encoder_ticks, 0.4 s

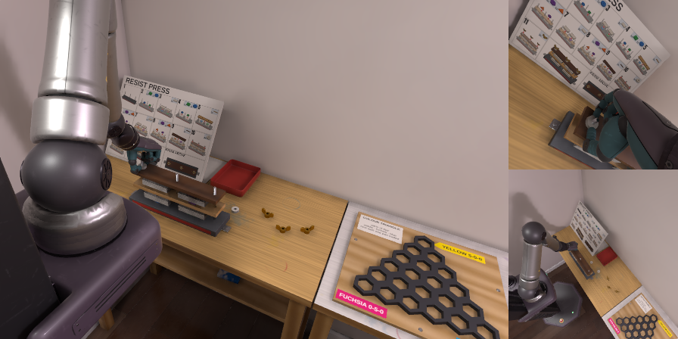R joints -30 41 8 124 56 -31 -26, 434 207 114, 1 -1 -100, 100 0 1, 10, tips 17 29 106, 18 62 107, 6 45 62, -10 43 56, -22 42 51. Torso joints 800. Base. Camera -204 -398 700, 77 30 -56, 41 -91 8
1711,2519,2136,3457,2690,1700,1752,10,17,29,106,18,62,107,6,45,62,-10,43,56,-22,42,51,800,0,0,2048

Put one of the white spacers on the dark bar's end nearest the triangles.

1712,2518,2136,3458,2689,1700,1752,7,17,30,106,18,60,107,6,45,62,-10,43,56,-22,42,51,800,0,0,2048
